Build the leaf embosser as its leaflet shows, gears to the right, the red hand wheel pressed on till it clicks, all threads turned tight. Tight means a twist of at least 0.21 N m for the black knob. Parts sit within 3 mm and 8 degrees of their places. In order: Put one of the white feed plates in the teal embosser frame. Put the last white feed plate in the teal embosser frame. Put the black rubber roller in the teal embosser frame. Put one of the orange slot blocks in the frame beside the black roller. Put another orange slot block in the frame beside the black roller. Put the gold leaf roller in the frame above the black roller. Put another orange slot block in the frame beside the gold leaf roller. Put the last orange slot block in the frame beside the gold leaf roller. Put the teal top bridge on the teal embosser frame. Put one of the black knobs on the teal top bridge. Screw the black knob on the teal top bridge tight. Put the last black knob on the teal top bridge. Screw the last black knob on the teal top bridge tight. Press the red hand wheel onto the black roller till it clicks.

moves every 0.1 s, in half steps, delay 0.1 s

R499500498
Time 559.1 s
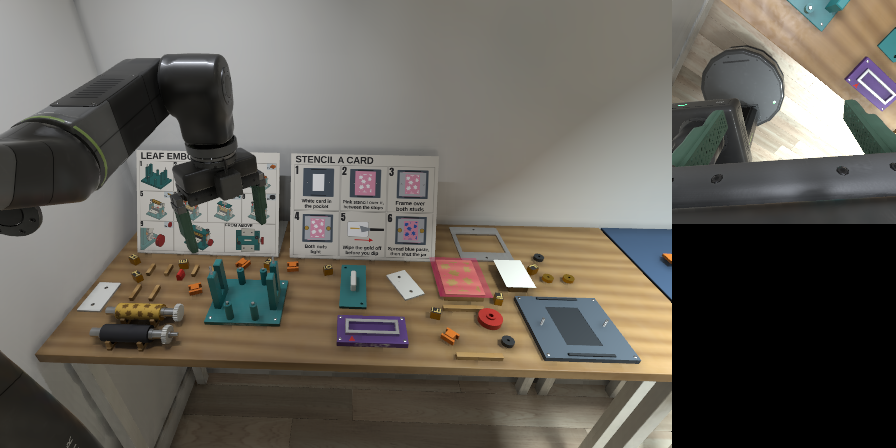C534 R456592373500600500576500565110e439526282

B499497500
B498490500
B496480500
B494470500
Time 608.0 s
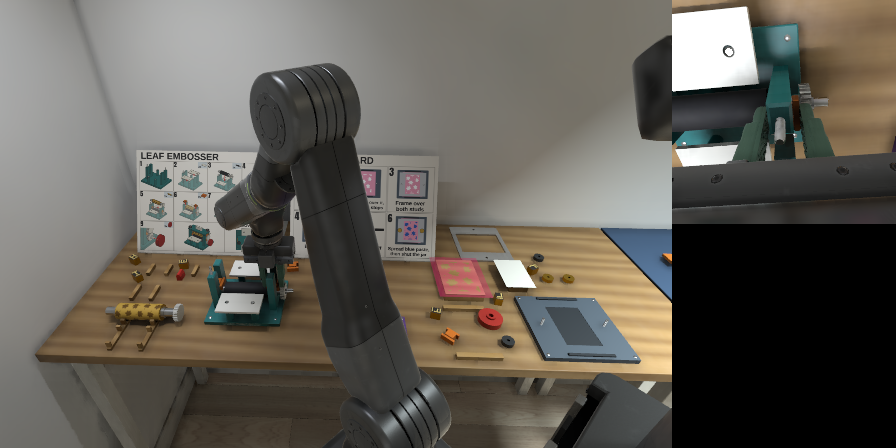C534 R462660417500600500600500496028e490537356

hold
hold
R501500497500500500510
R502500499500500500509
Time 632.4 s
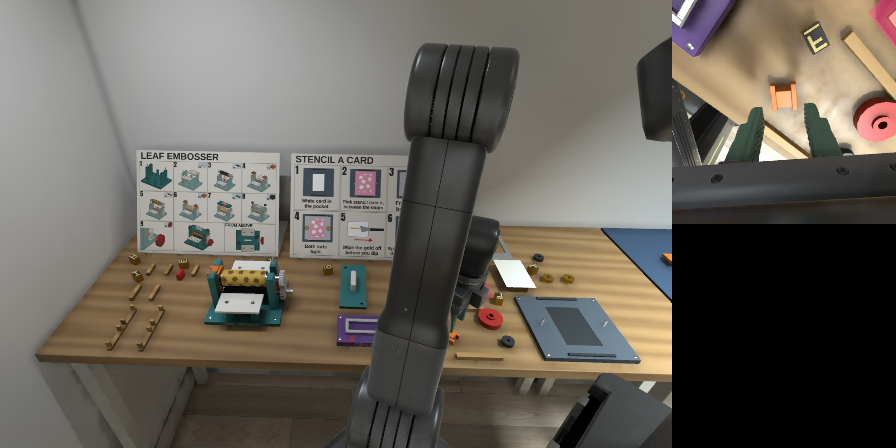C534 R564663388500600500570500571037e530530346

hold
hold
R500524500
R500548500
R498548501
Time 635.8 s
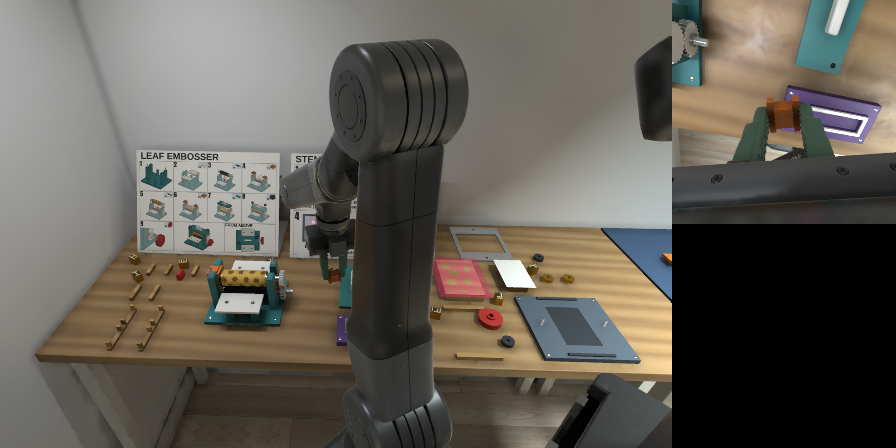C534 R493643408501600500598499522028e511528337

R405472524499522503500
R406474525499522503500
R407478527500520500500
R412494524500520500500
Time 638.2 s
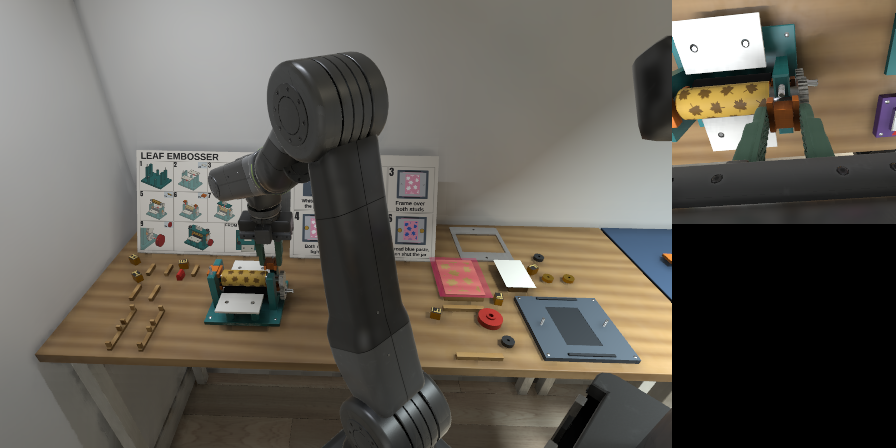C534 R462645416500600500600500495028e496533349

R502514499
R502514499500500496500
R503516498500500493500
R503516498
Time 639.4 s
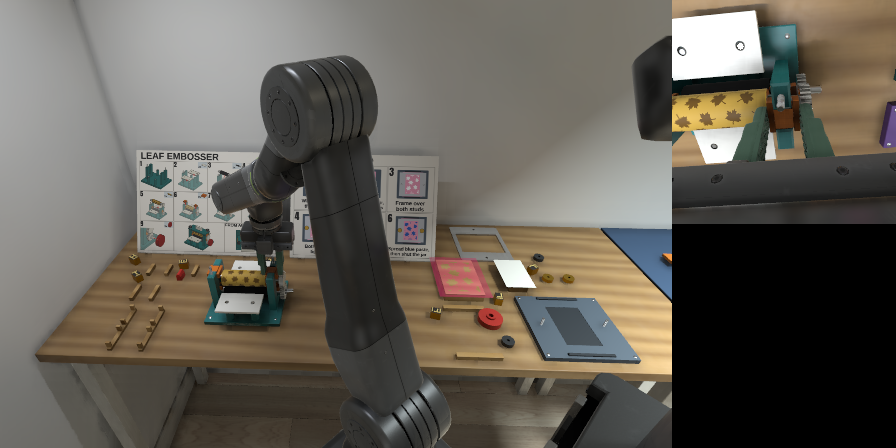C534 R462650417500600501600500496028e494534351

hold
R502500499
hold
hold
hold
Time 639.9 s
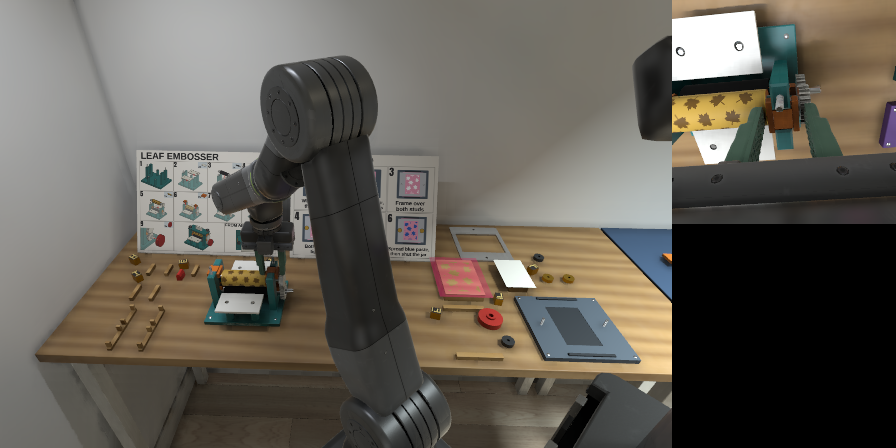C534 R462651417500600501600500496037e494534351

R502470499
R502438499498500501493
R509418499
R521420504500502500500
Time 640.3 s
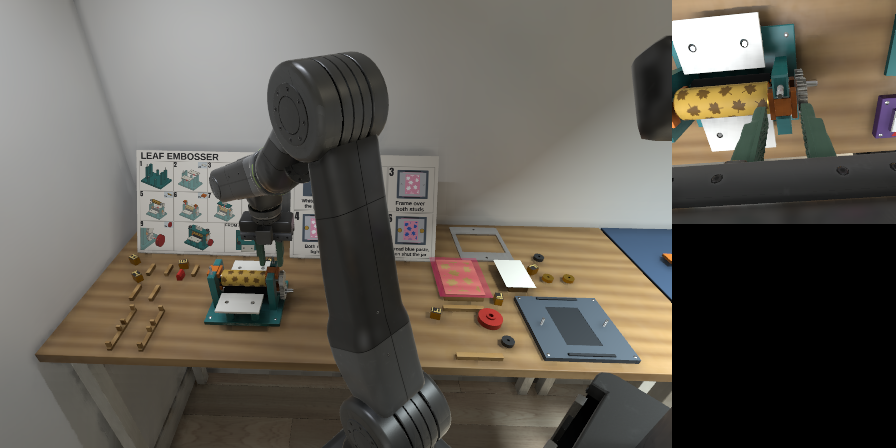C534 R463642417500600500600500496030e497533349

R548460511
R573506517
R585532522
R585538522
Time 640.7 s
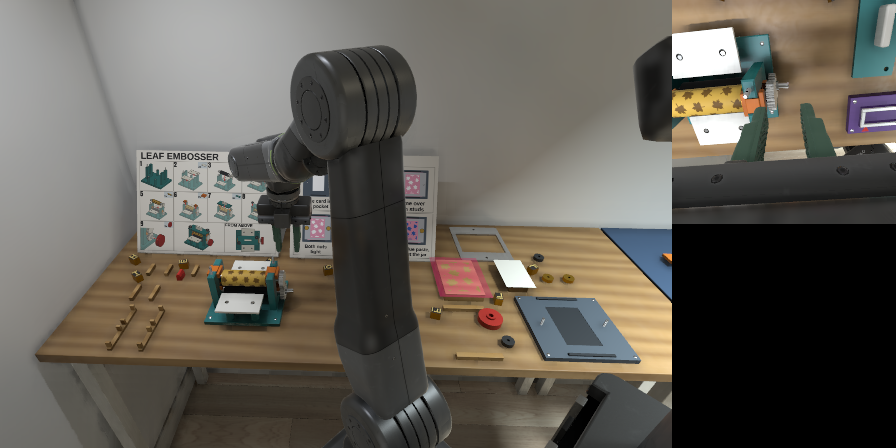C534 R477637421500600500600500495030e504531346

R587540521
R587540521
R584542520
R582542521
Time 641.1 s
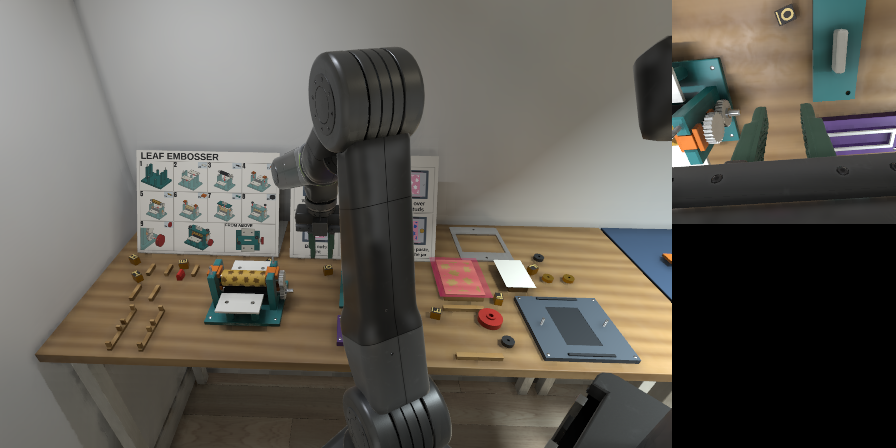C534 R496647425499600500600501495030e507532353

R579544520502502499500
R573546517
R547542509
R520536502
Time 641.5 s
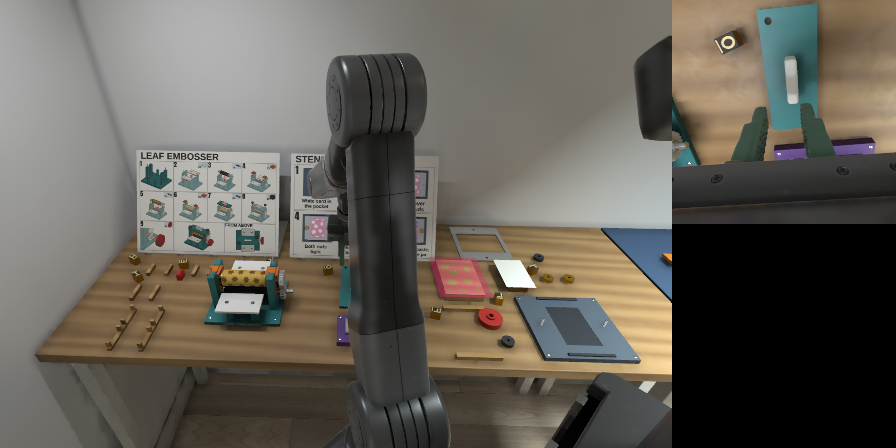C534 R511657429499600500600501494030e510535361

R504520500
hold
hold
hold
hold
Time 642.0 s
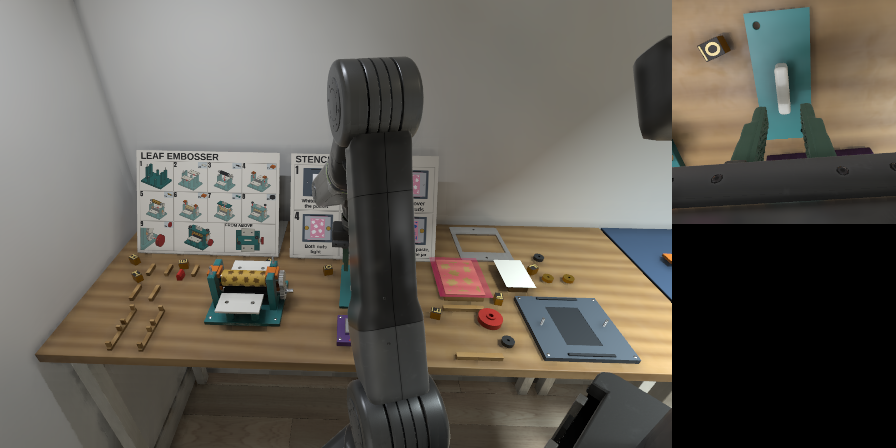C534 R511659430500600500600500494030e510536363

hold
R498500497
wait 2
R499498498
hold
R499510498
R501534497
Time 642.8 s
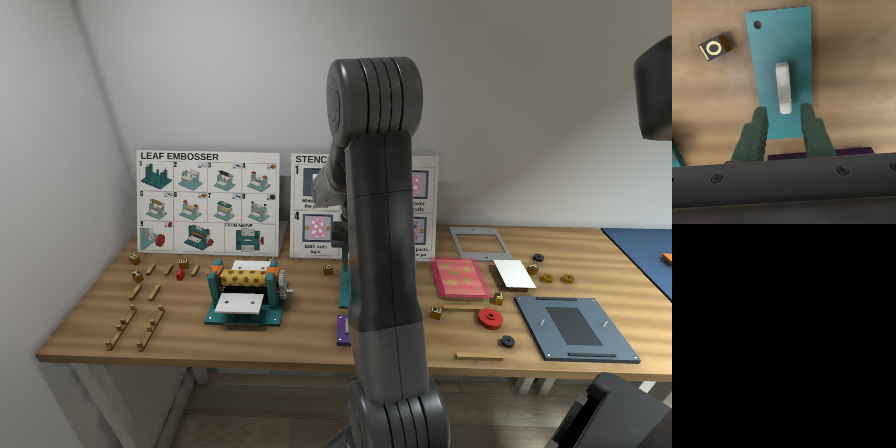C534 R511660429500600500600500494030e510536364

R501546497
R502544499
R499536498
R499532498500500500500
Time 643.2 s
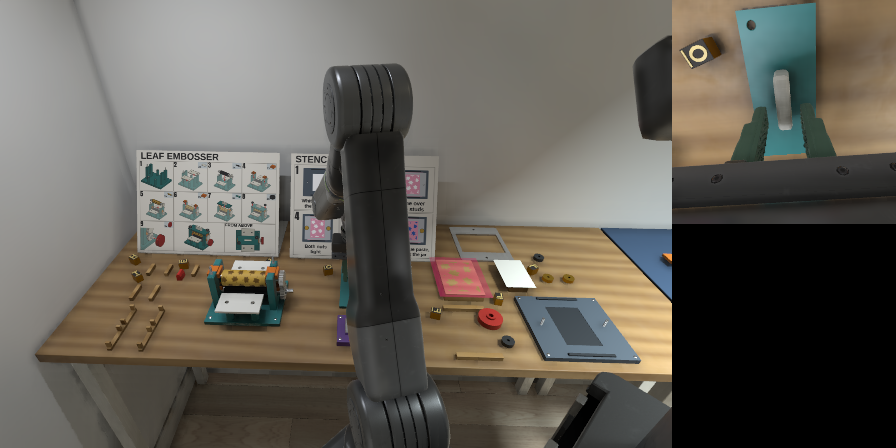C534 R511670429500600500600500494030e508540371

R501522497
R501508497
hold
R499498498500500500477
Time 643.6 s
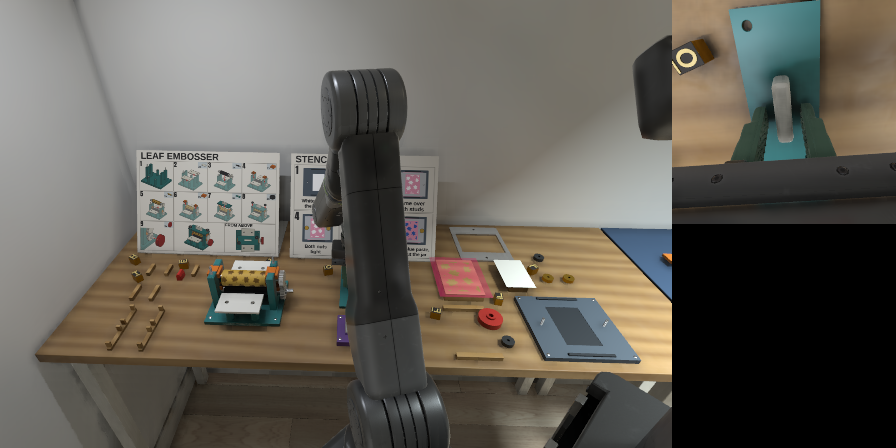C534 R511673429500600500600500494030e508541373

hold
hold
hold
hold
hold
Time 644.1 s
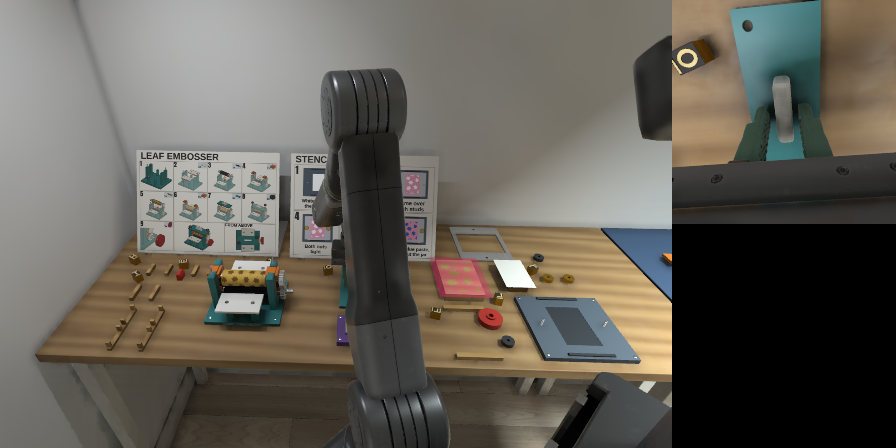C534 R511673429500600500600500494016e508541373

hold
hold
R501468497500494500500
R501436497500488500500
R499418498502478499500
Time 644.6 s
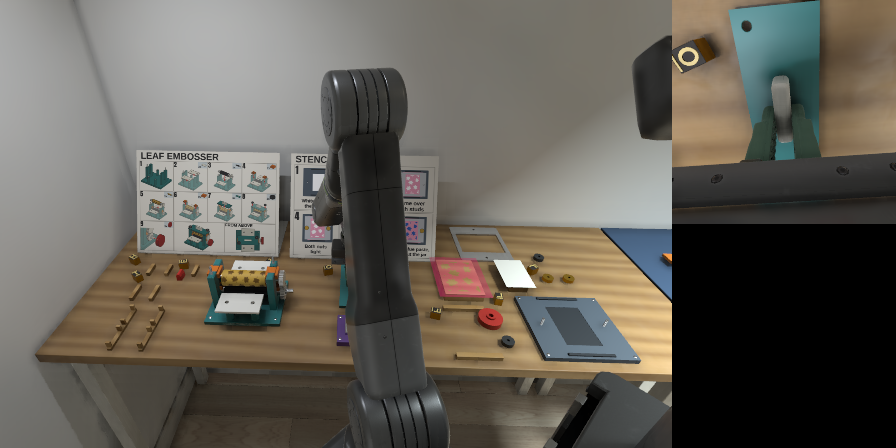C534 R511669429500600499600500497014e509538368

R499416498500466500500
R499416498500462500500
R499416498500462500500
R491418496500464500500
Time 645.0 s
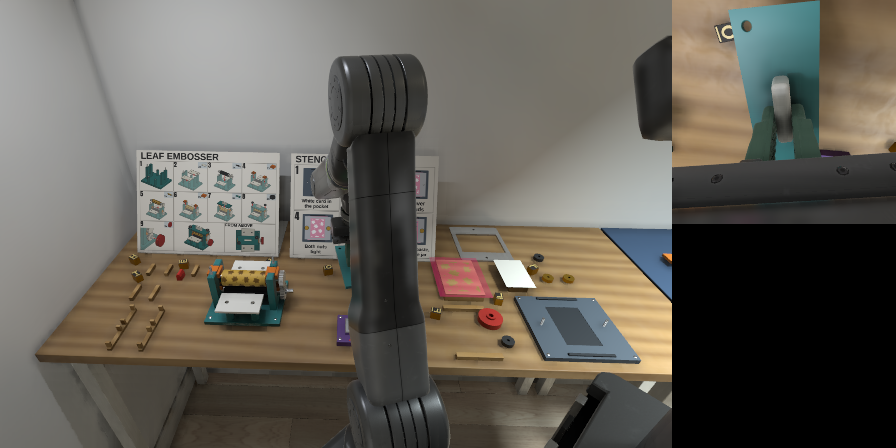C534 R511653429500600500598500519014e511534359

R481422495500464500500
R463434492500462500500
R446450488500462500500
R431470485500464500500
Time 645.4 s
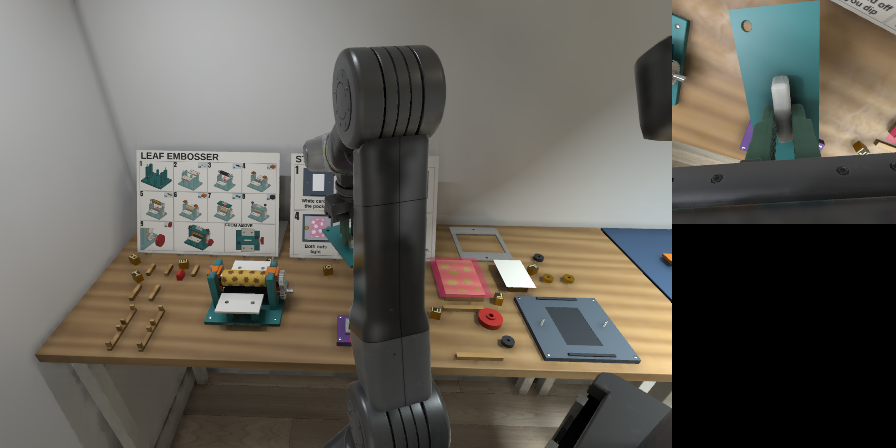C534 R505635428500600500587500549014e511530348

R423488483501464502500
R421496484501462502500
R421496484500462500500
R420496482500464500500
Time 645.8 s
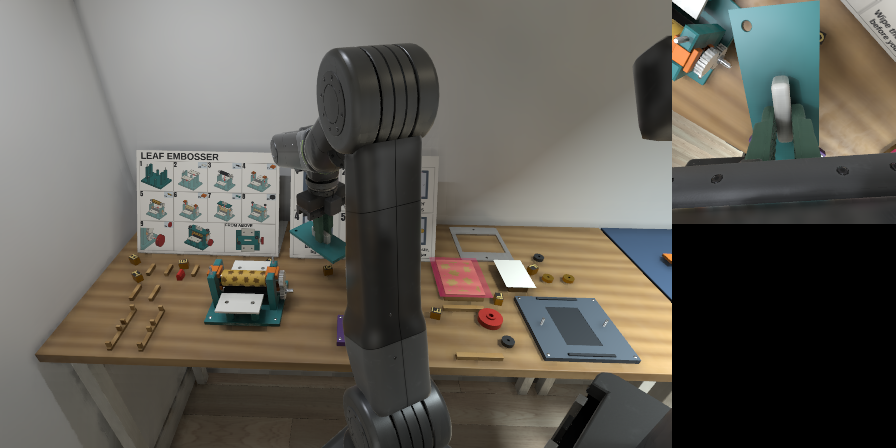C534 R488632425501600500569500572014e507530346

R420496482501464502500
R423496483499462503500
R423496483498462501500
R420496482500464500500
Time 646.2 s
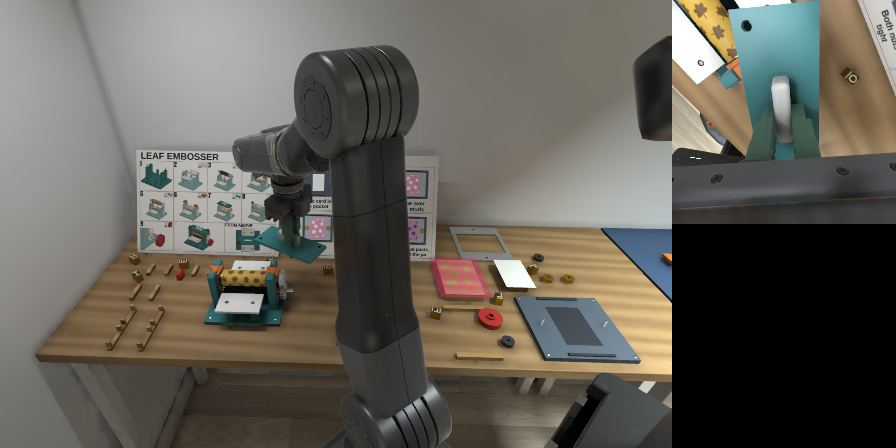C534 R470632422500600500546500589014e501531346

R420496482501464502500
R423500483501462502500
R428506484500464500500
R449520488500470500500
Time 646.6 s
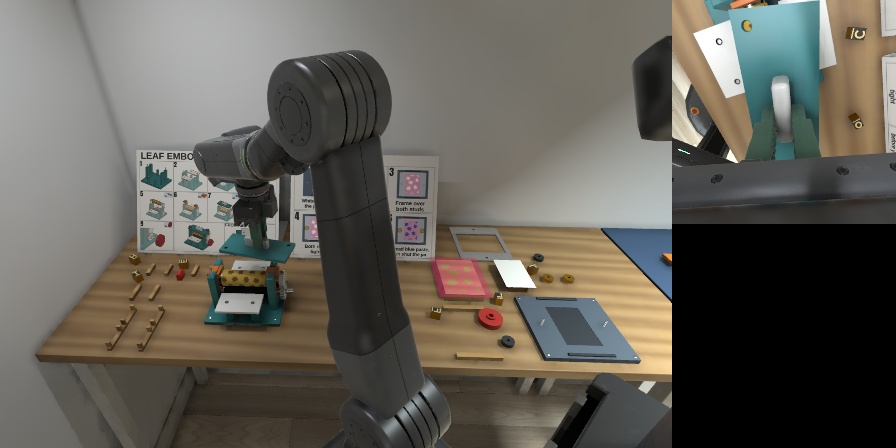C534 R453632418501600500518500598014e494533347

R473530493499476503500
R492520498
R502504499500496500500
hold
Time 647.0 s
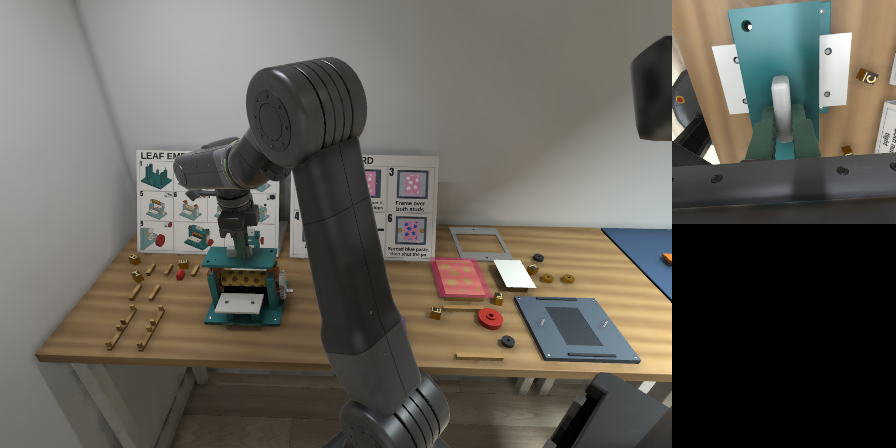C534 R447637417500600500505500600014e491534349

hold
hold
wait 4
R503506498
R503514498501500502500
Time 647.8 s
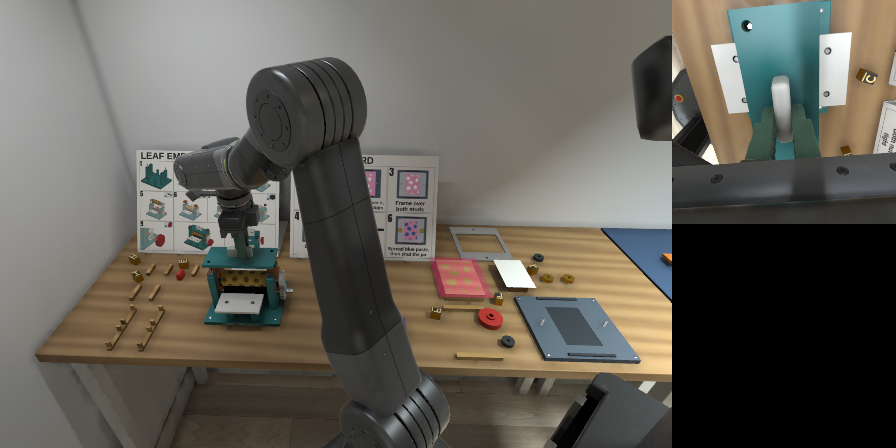C534 R447637417500600500504500600014e491534349

R502516499
R501514497
R501514497
R502514499
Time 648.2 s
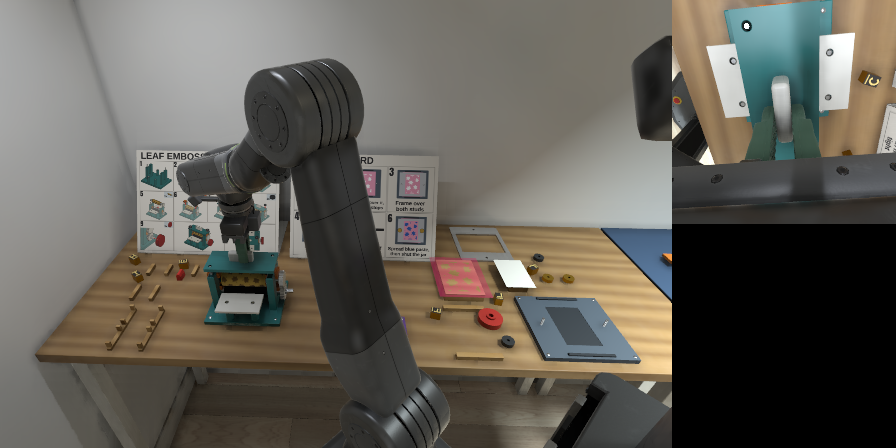C534 R447641417500600500504500600014e490535350

R502512499
R502512499
hold
hold
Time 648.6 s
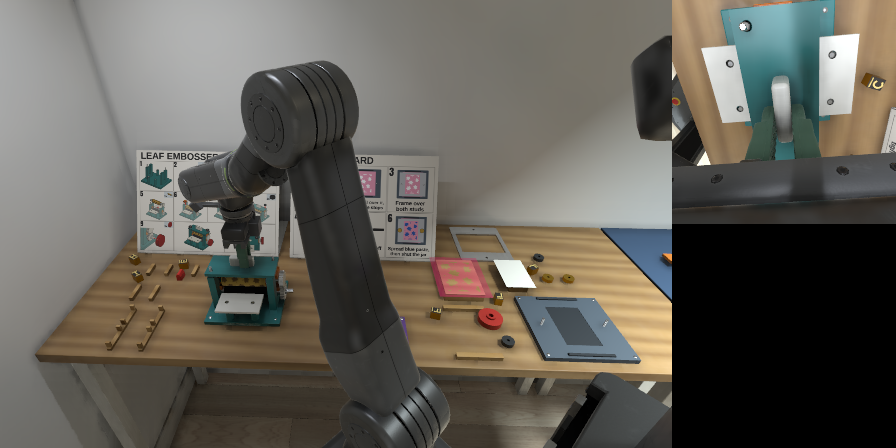C534 R447644417500600500504500600014e489536352

hold
hold
R501502497500500500510
R501502497500500500508
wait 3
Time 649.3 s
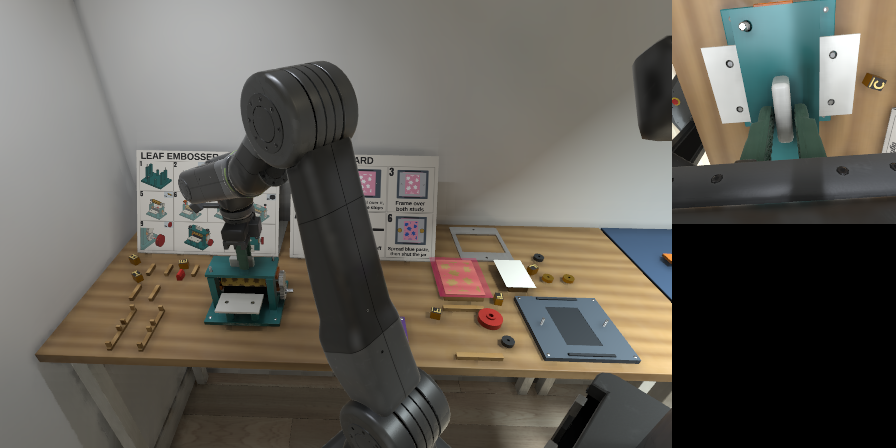C534 R447645417500600500504500600022e489536352

R502498499
hold
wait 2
R505466497
R516438495
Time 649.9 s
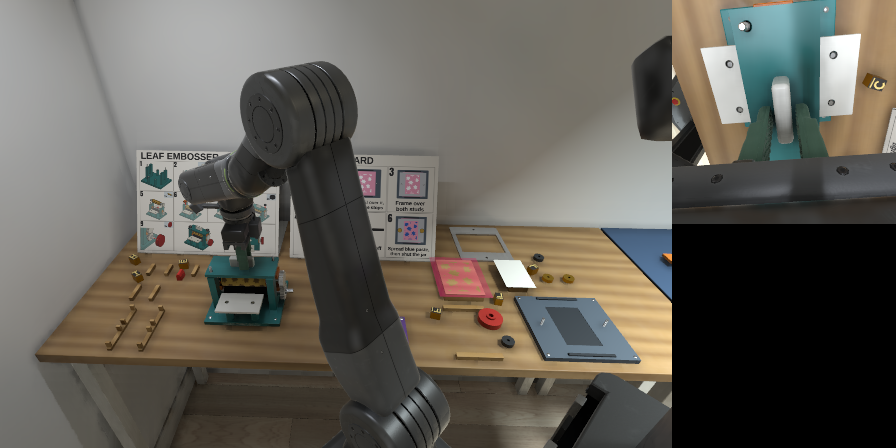C534 R447642417500600500504500600022e490535350

R548448488500496500500
R580476483500492500514
R596498478500492500500
R602510477500494500500
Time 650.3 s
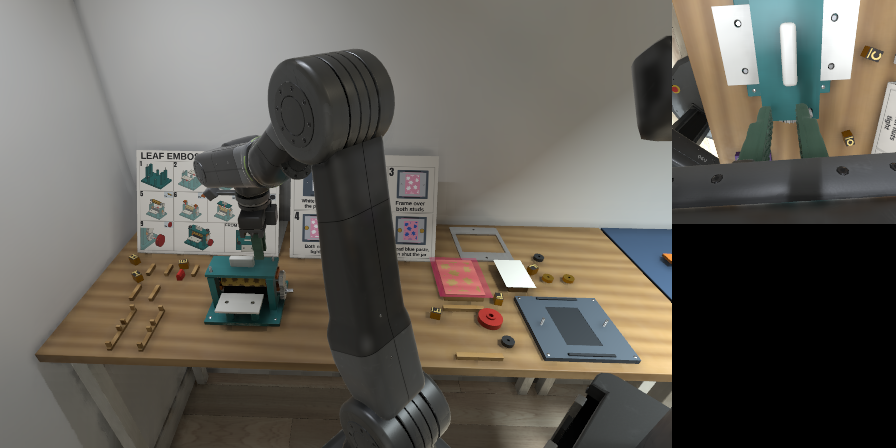C534 R463636414500600500499500600022e501530343

R602516477500492500500
R601518475500492500500
R600518476499494498500
R601516478501494497500
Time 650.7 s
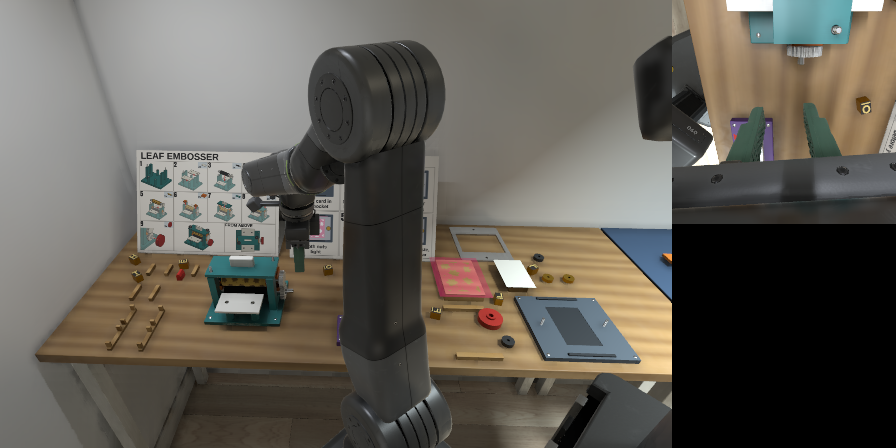C534 R485640409499600500494500600036e510528337

R602516477501492497500
R602518477500492500500
R601518478500492500500
R602518479501492497500
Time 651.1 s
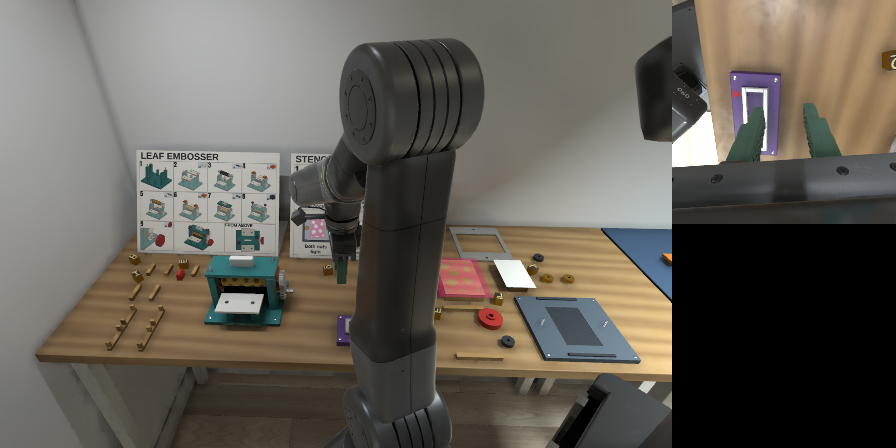C534 R508644404499600500488500599036e516527332

R601518478501492497500
R601518478501494497500
R602516479501494497500
R602516479499492498500
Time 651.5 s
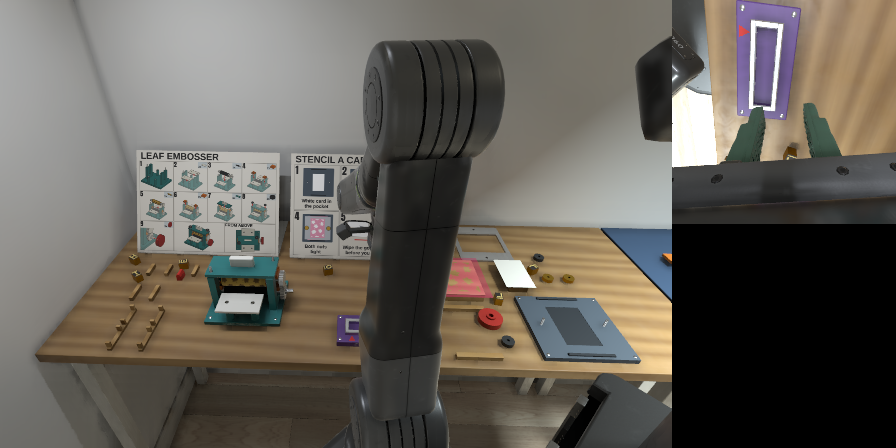C534 R530648399499600500483500599036e519527331

R601518478499492498500
R601518478501492497500
R603518478501492497500
R603518478501494497500
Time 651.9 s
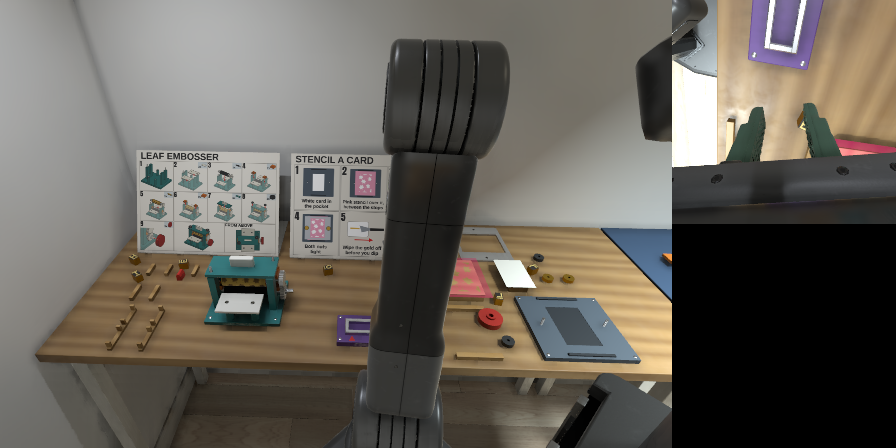C534 R553652394499600500477500597036e523527336

R602518479499494498500
R602518479499492498500
R602518479501492497500
R602518479501492497500
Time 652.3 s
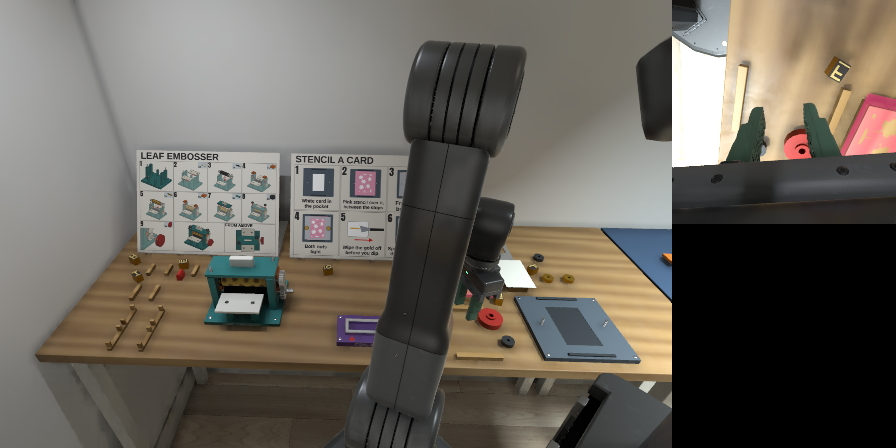C534 R575656389499600500472499596036e532529343

R599522479499492498500
R591526481499494498500
R566532486499494498500
R538534494
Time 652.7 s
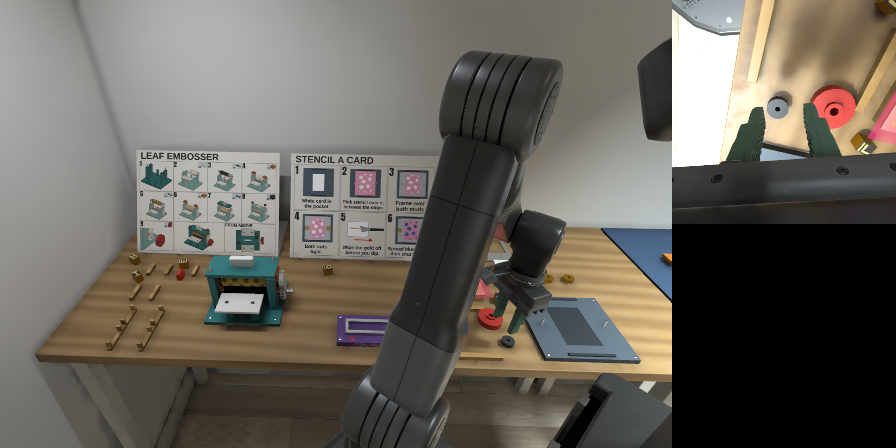C534 R593661385499600500467499594036e542532348

R515522498501498497500
hold
hold
hold
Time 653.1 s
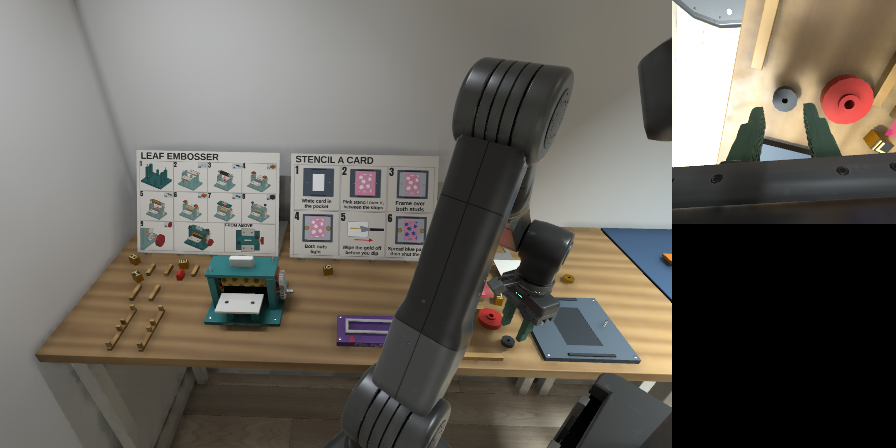C534 R596665384500600500466500594036e547534352

hold
hold
hold
R497500502
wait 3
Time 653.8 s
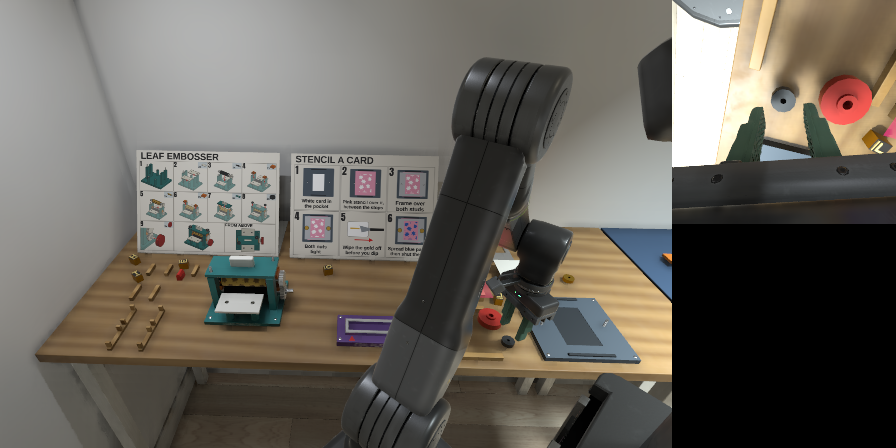C534 R596665385500600500466500594036e547535352

R497524499
R499546498
R499548498
R499536498
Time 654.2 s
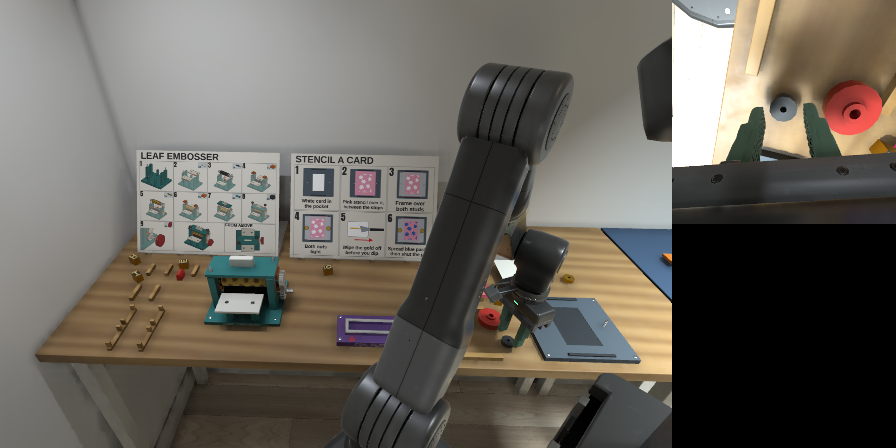C534 R596673384500600500466500594036e551538357

R497518499
R497504499
hold
R499498498500502500481
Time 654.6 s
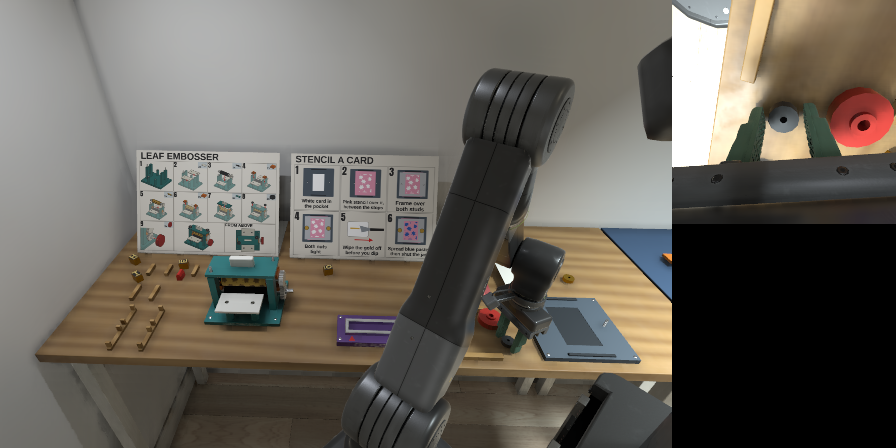C534 R596675384500600500466500594036e553539359

hold
hold
hold
hold
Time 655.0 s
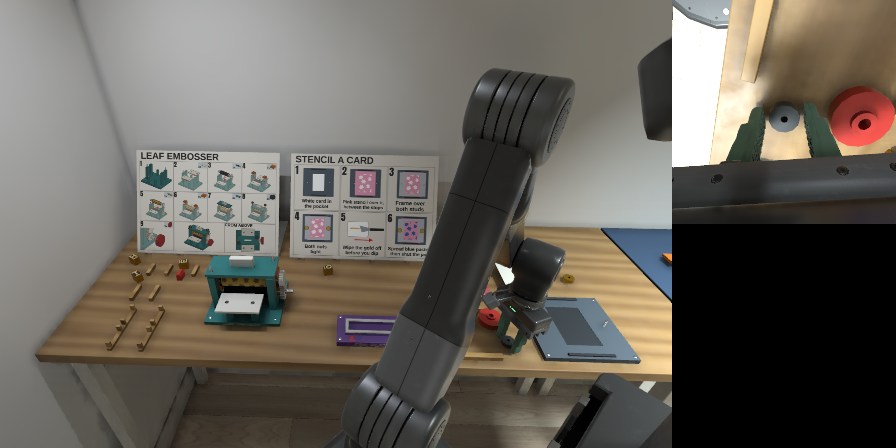C534 R596675384500600500467500594026e553539358

hold
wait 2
R489468502500494500500
R474438504500488500500
R444438508499480498500
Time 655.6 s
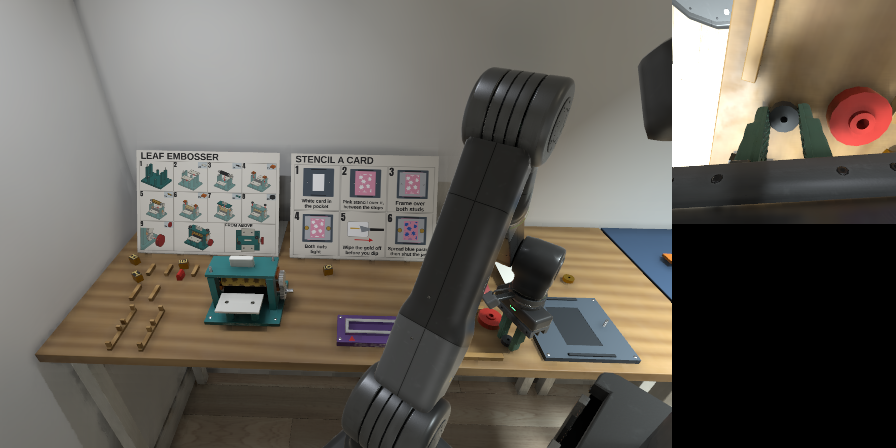C534 R595670385500600500464500593026e547535354

R418452514500472500500
R403464518500470500500
R398472516498470501500
R395476515499470503500
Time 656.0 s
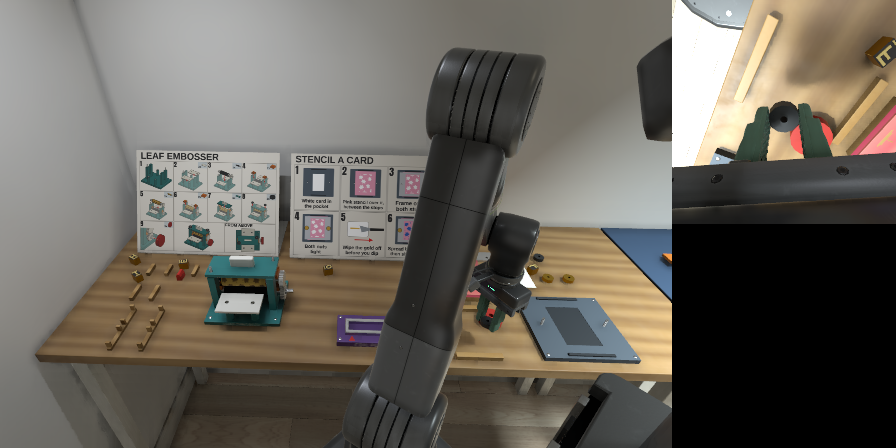C534 R576660388501600500446501584026e533530345

R395476515501470502500
R395476515501470502500
R395476515501470502500
R396476517501468502500
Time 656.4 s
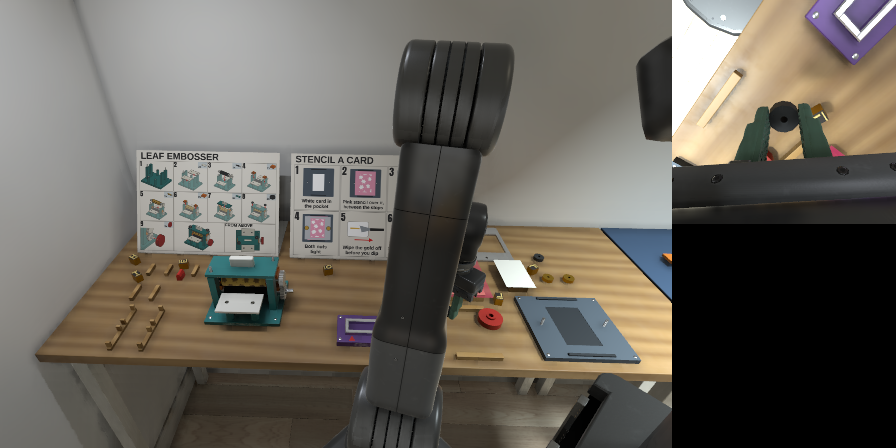C534 R554655391501600500428501569026e523527336

R396476517499468503500
R396474517499470503500
R395474518501470502500
R395476515501470502500
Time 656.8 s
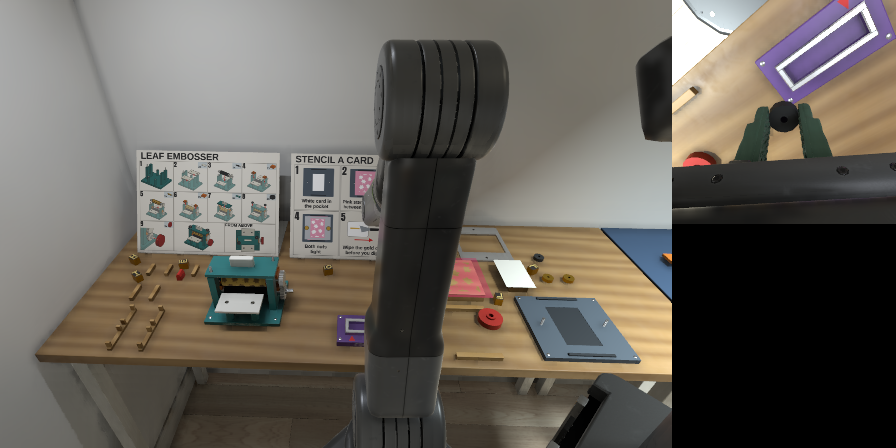C534 R531650395501600500414501550026e519527329

R396476517499470503500
R396476520499470503500
R395476518499470503500
R395476518499470503500
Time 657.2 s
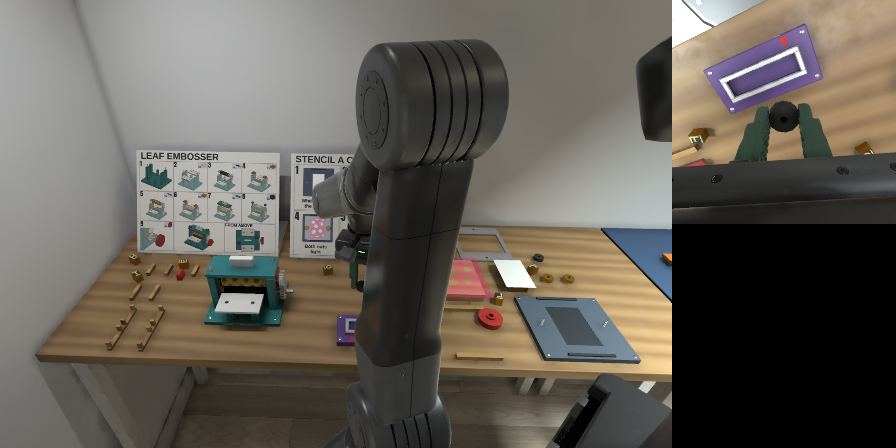C534 R508644399501600500404501529026e516527329

R396476517499470503500
R396476517501470502500
R395476518501470502500
R395476518498470501500
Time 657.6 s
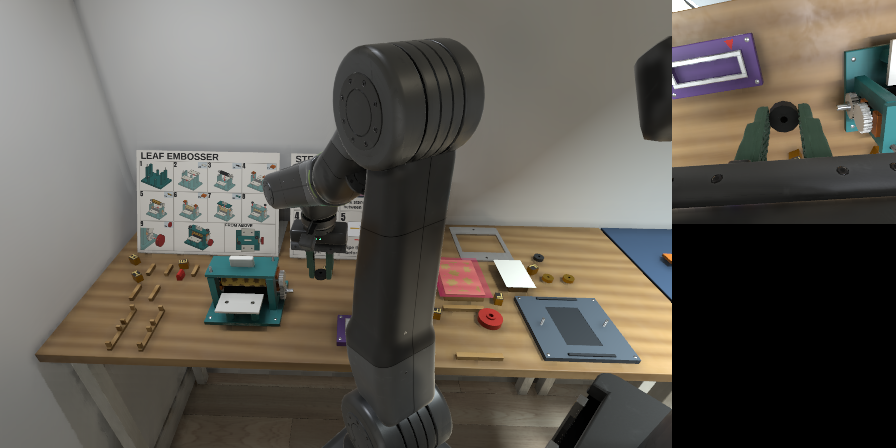C534 R486639403501600500400501506026e511527332

R395476518498470501500
R396476517499468503500
R396476517501470502500
R396476517501470502500
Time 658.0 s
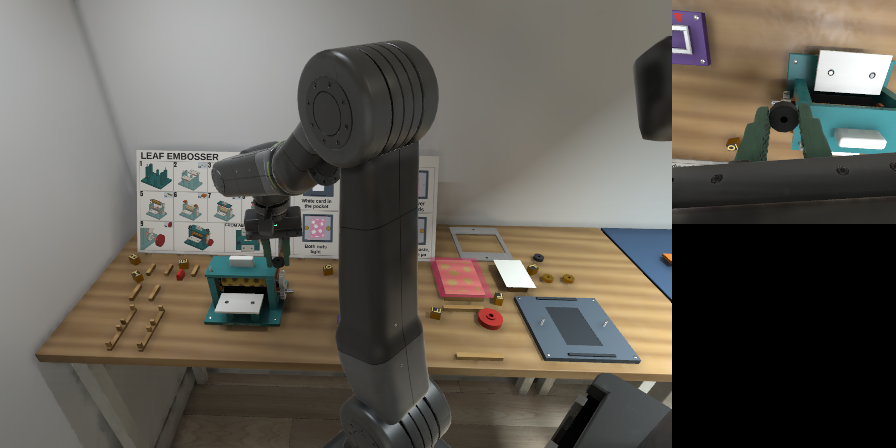C534 R463633406500600500402500483026e502529338

R396476517498470501500
R398478516498470501500
R401486517501470502500
R413512514501470502500
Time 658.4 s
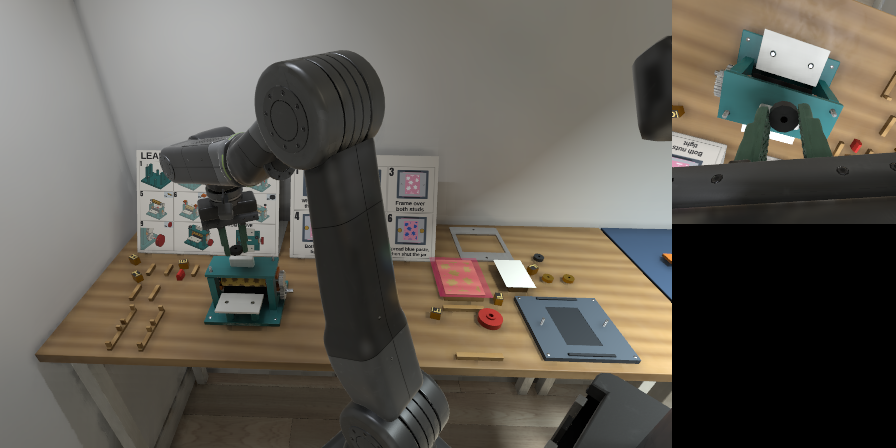C534 R440629410501600500408500460026e490533345

R432540510501470502500
R464552505501478502500
R489548502501488502500
R502526499499494503500
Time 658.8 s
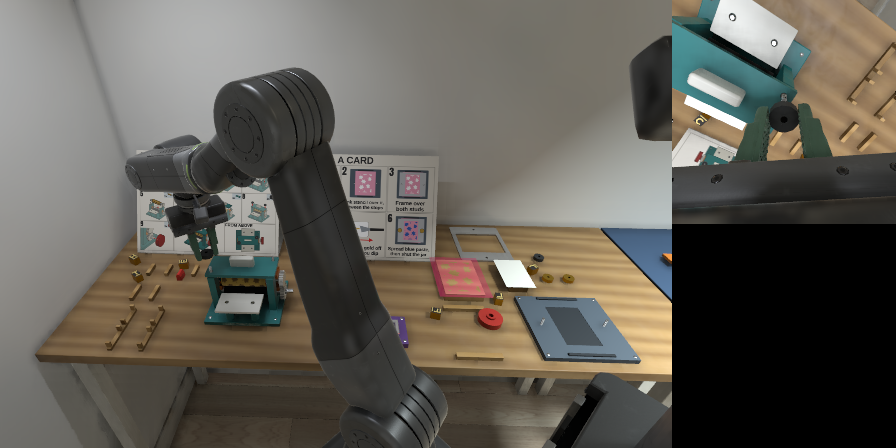C534 R427636412501600500417501444026e482537349

R503508498
R503500498500500500500
hold
R502498499
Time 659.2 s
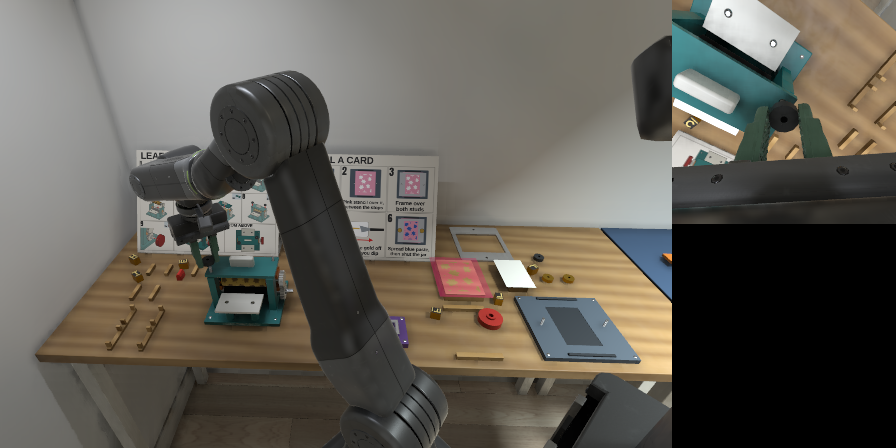C534 R427639412500600500418500442026e481538350

hold
R503498498
hold
R503498498
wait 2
R502508499500502500500
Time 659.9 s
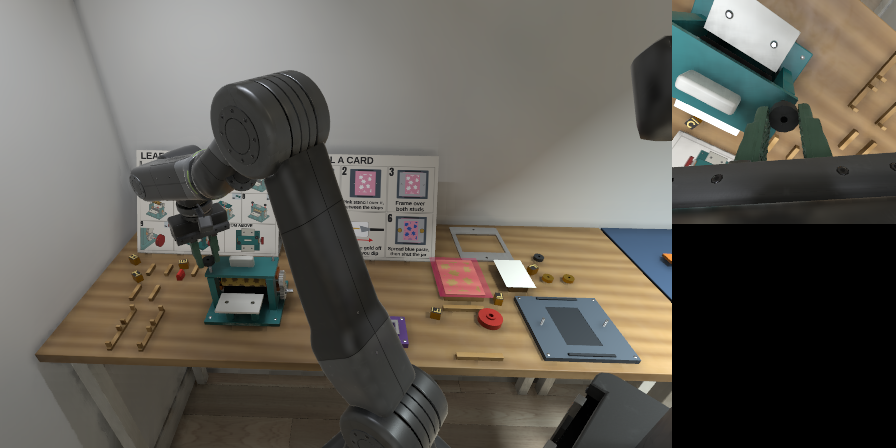C534 R428639412500600500418500442026e481538350

R502516499
R502518499
R502516499
R502510499
